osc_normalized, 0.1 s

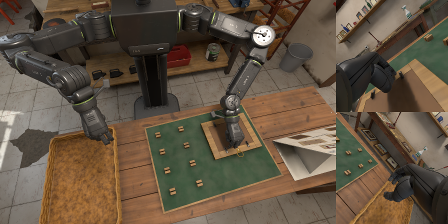R 556 -173 284, 0 0 -100, 95 30 0, 30, tips 13 18 104, 20 61 105, 5 60 105, -8 33 56, -17 33 50. L 593 308 62, 34 -5 -94, -94 -12 -33, 0, tips 18 -37 68, 14 -44 106, 5 -36 63, -8 -34 56, -19 -33 50. Base. Camera 795 1 808, -49 6 -87, 14 99 -1

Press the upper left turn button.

[0.000, 0.000, 0.000, 0.000, 0.000, 0.000, 0.27, 0.000, 0.000, 0.000, 0.000, 0.000, 0.000, 0.000, 0.000, 0.000, 0.000, 0.000, 0.000, 0.000, 0.000, 0.000, -0.013, 0.143, 0.003, 0.000, 0.000, 0.000, 1.00, 0.000, 0.000, 0.000, 0.000, 0.000, 0.000, 0.000, 0.000, 0.000, 0.000, 0.000, 0.000, 0.000, 0.000, 0.000, 0.000, 0.000, 0.000]
